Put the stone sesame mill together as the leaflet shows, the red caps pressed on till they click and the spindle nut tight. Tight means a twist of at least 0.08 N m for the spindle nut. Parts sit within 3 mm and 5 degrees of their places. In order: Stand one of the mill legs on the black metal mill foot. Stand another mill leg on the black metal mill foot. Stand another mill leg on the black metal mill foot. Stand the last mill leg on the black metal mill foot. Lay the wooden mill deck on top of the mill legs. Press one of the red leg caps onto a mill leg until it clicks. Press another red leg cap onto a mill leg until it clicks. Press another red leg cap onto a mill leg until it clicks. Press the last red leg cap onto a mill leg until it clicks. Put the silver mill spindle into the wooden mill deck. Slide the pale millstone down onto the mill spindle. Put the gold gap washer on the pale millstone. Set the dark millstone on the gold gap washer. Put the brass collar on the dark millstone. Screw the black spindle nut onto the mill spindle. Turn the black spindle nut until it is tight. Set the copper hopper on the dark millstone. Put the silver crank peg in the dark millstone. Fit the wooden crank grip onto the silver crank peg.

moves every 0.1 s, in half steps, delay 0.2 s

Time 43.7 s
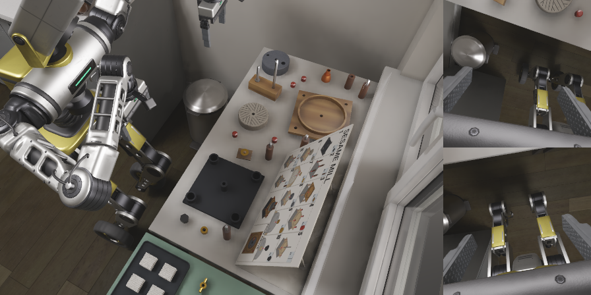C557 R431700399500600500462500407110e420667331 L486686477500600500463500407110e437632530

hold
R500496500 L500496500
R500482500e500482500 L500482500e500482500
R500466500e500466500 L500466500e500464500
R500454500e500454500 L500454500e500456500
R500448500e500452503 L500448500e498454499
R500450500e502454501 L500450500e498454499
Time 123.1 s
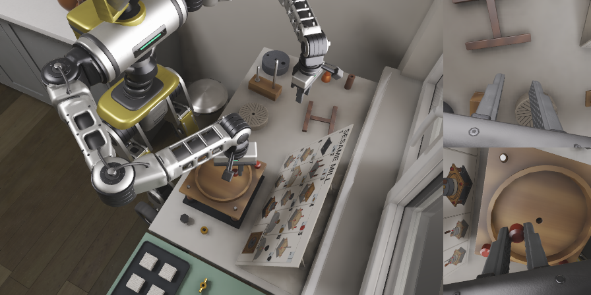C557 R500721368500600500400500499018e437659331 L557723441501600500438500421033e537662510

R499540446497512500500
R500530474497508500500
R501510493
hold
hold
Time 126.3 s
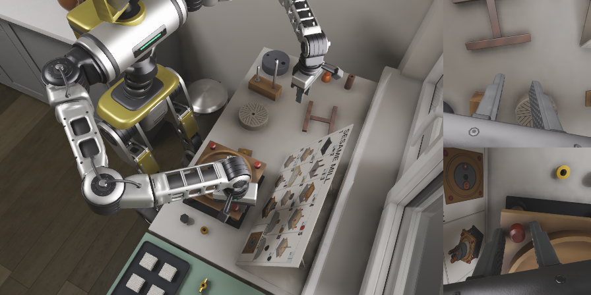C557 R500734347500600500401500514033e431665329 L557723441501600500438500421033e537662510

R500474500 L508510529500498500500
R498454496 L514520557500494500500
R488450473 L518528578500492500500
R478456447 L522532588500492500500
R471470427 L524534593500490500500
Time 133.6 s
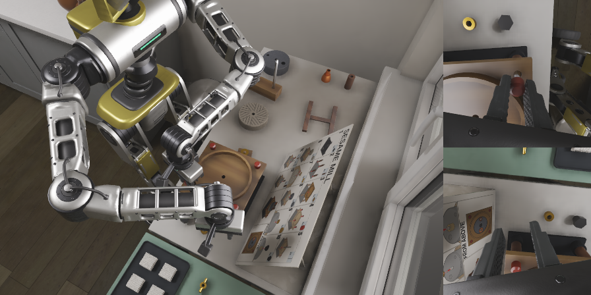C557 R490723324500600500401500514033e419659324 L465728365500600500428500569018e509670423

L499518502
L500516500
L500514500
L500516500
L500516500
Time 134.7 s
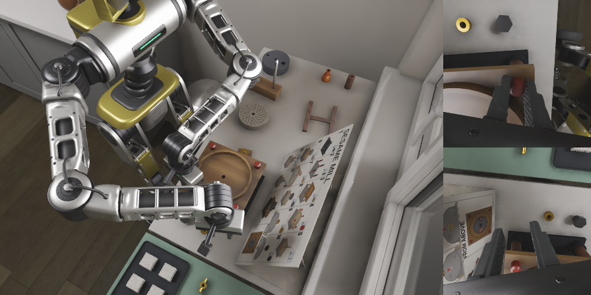C557 R490723324500600500401500514033e419659324 L465734365500600500428500569018e508674423

L502492501
hold
hold
hold
R486486482500510500500 L500500500
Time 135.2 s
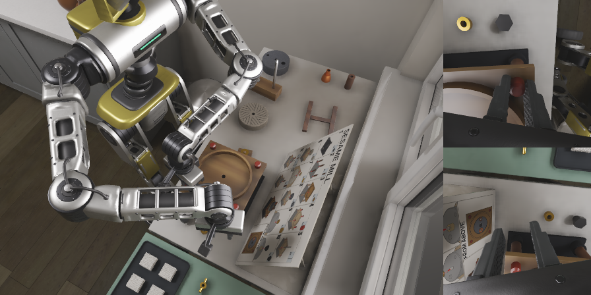C557 R490723324500600500401500514033e419659324 L465734365500600500428500569018e508674423

R470474461500518500500 L500504500
R454480441500522500500
R448496434500522500500 L500502500500500500515
R453514437500522500500
R463524453500520500500 L500494500
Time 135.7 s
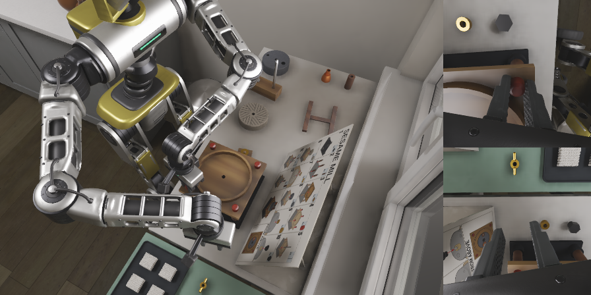C557 R483720315500600500404500527033e413657322 L465734365500600500428500569018e508674423

R480520474500514500500 L500470500500498500500
L503446505500492500507
L518442529500480500500e536472516
L537452557500470500500
L550466575500466500500
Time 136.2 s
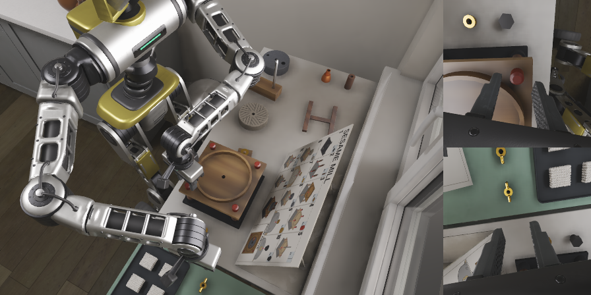C557 R476723306500600500408500539033e406659321 L466726366500600500425500566040e509671423

L556478584502464501500
L559486590502464501500
L558488591502466501500
L558488591503466500500
L558488591503466500500
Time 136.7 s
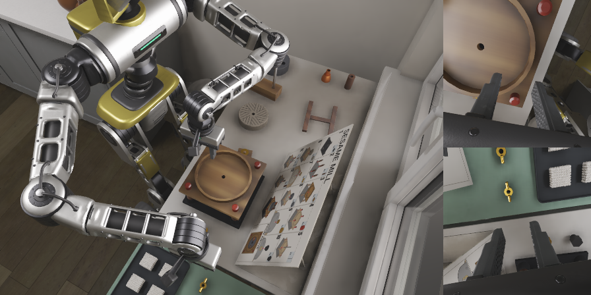C557 R476723307500600500408500538033e406659321 L480719387500600499408500539040e526669439

L560488592500466500500e544490603
L560488592500466500500
L559486590502466501500
L559486590503466500500
L558488591503466500500
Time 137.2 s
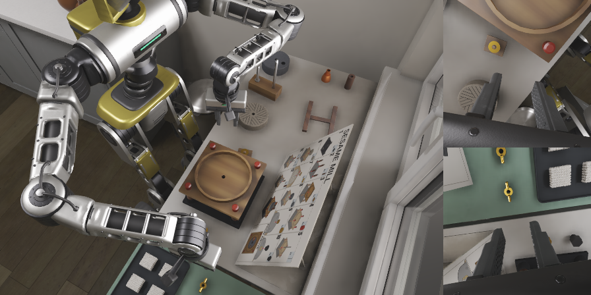C557 R476723307500600500408500538033e406659321 L496715412500600499400500508040e540668466

L558488591502466501500
L559486590500466500500
L559486590501466498500
L559488590503466500500
L559486590502466501500
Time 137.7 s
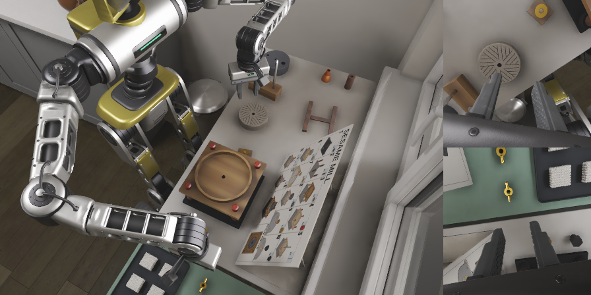C557 R476723307500600500408500538033e406659321 L513711436500600499403500476040e540664499

L556486590500466500500
L558486588500466500500
L559490590501466498500
L557496586501466498500
L547510570500468500500
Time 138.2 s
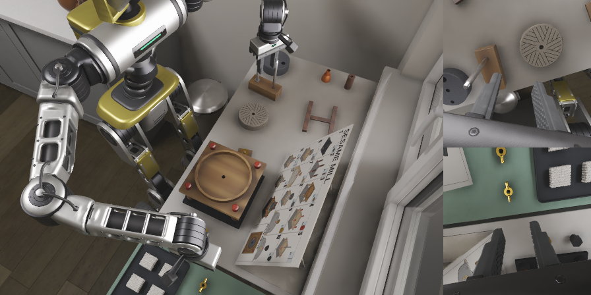C557 R476723307500600500408500538033e406659321 L527708458500600500414500449040e526655530

L533522549500472500500
L517518526503482500500
hold
hold
hold
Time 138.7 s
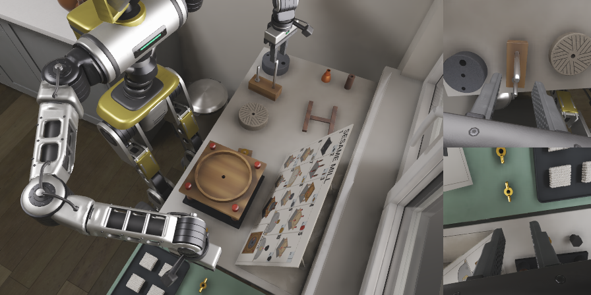C557 R476723307500600500408500538033e406659321 L538710474500600500431500428040e514650542

L498524499
L498548499
L500556500
L502552501498500499500
L500542500
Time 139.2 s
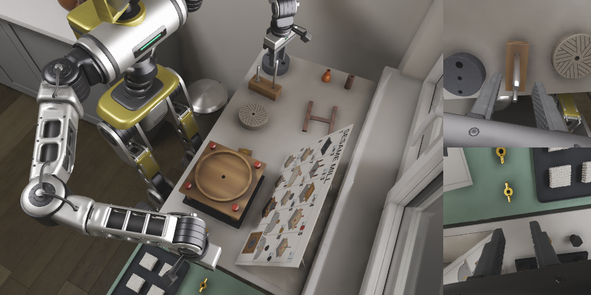C557 R476723307500600500408500538033e406659321 L538715474500600501431501428040e515650541

L500528500
L500514500
hold
hold
L500500500499500502460
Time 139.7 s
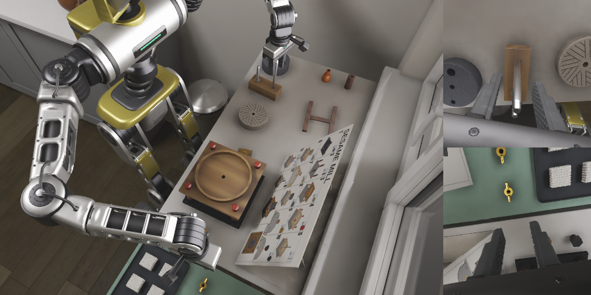C557 R476723307500600500408500538033e406659321 L538725474500600500431500428040e516651540

hold
hold
hold
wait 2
L500472500
L500444500500502500500
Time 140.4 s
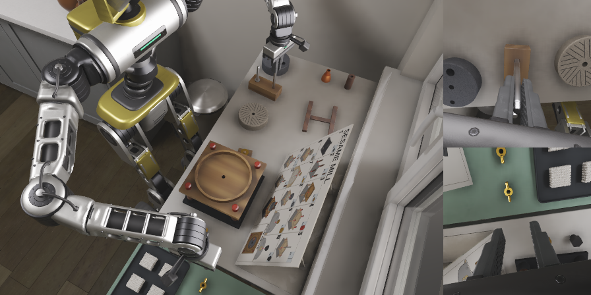C557 R476723307500600500408500538033e406659321 L538725474500600500431500428010e516651540

L500424500501508498500
L498412499500514500500
L496402492500520500500
L492404481500528500500
L479424453500534500500
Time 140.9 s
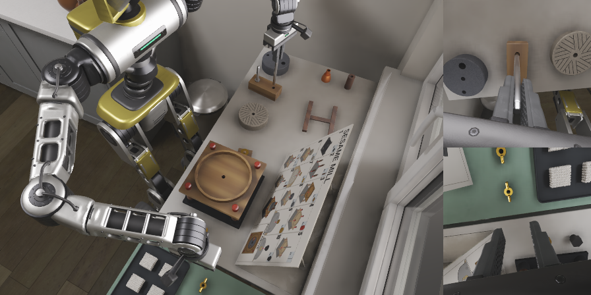C557 R476723307500600500408500538033e406659321 L538712474500600500428500431010e513649542

L467450426502534501500e571518439
Re501496498 L459474407502532501500e580516418
L457490400500530500500
L457498400498530499500
L455500401499528502500
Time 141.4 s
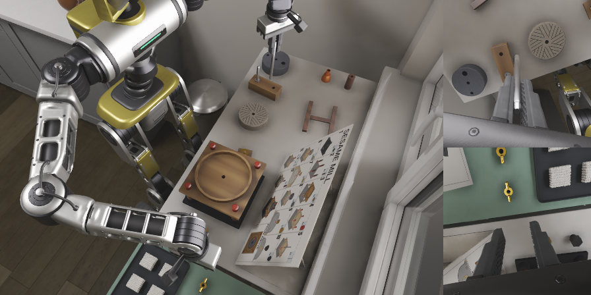C557 R476723307500600500408500538033e407658321 L531692459500600500410500456010e526652530

L455500401499528502500
L454500400500528500500
L454500400500528500500e527484381
L455500401498528499500e515476387
L455498401497528500500
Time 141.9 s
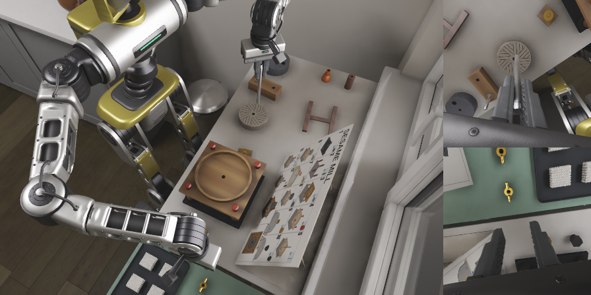C557 R476723307500600500408500538033e407658321 L519692432500600501402500482010e542655498

L455500401499528502500
Re500502500 L455500401500528500500e486474392
L455500401498528499500e478470399
L455498401497528500500e470482403
L457500400497528500500e461490404
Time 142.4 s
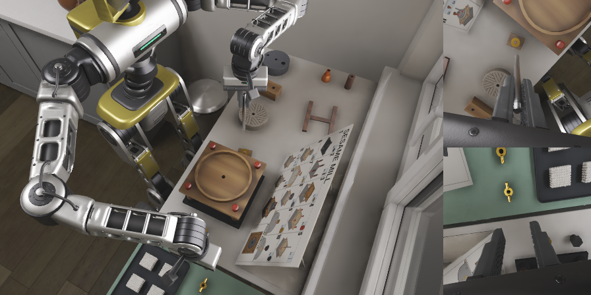C557 R476723307500600500408500538033e407658321 L506692406500600501400500508010e542650466

L457502400498528499500
L459510407500530500500
L470530431499526502500
L484548459497522500500
L495536481
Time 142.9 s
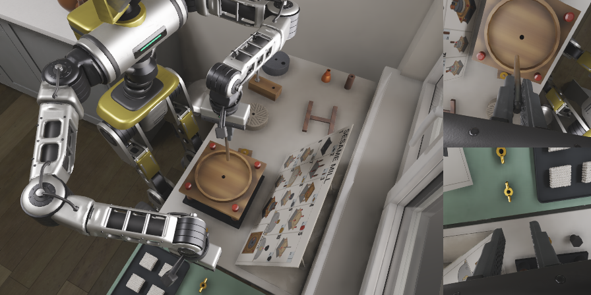C557 R476723306500600500408500538033e406659321 L494693379500600501406500534010e530648440

hold
L500502500500502500500
hold
L502500501500500500500
hold
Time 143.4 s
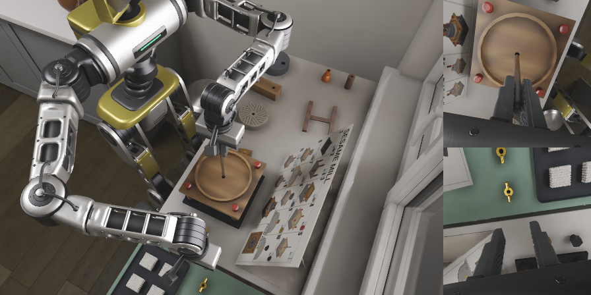C557 R476723307500600500408500538033e406659321 L491700373500600500410500544010e527651436

L502506501499500502500
L500512500
L500516500
L500518500
L500528500
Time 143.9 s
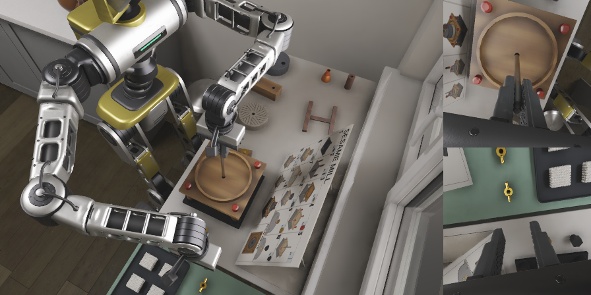C557 R476723307500600500408500538033e406659321 L491702374500600499410500544010e527652436

L500538500
L500544500
L502544501
L500536500
L500530500
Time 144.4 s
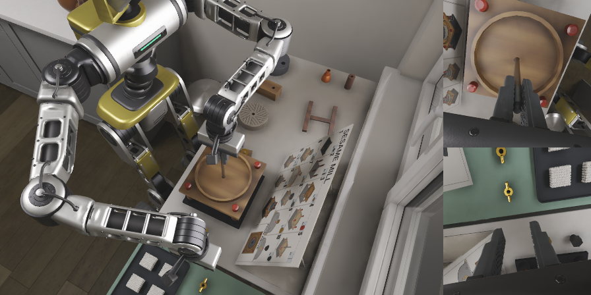C557 R476723307500600500408500538033e406659321 L491711374500600500410500544010e527657436

L500534500
L500540500e497514500
L500536500
L500526500
L502514501
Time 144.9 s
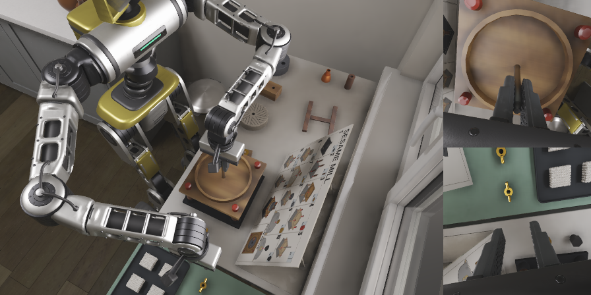C557 R476723307500600500408500538033e406658321 L491721374499600499410500544010e527662437

hold
L502502501
hold
L500502500500500500515
hold
hold
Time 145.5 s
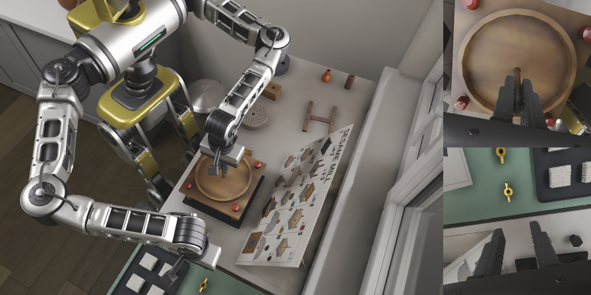C557 R476723307500600500408500538033e407658321 L491724374499600499410500544010e527664437

L500500500
L500496500
L500472500
L502446501
L504440511500502500500
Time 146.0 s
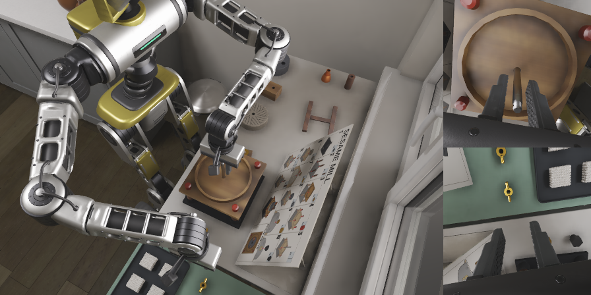C557 R476723307500600500408500538033e407658321 L492723374499600499410500544025e527664437

L510448526
L521480554500506500500
L531512577500510500540e541500568
L535530591501510498540
L537530592500510500540
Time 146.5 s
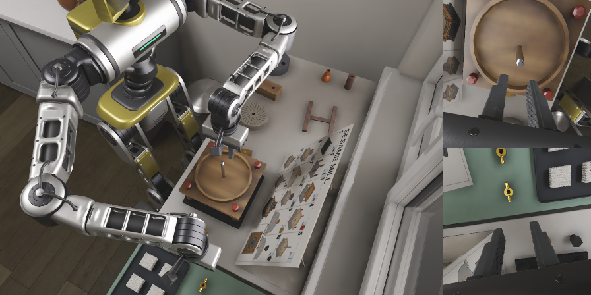C557 R476723306500600500408500538033e407658321 L495713382500600499412500547025e531658442

L537532592502510501540
L535532591503510500538
L535530591503510500500
L535530591500510500500
L537532592500510500500
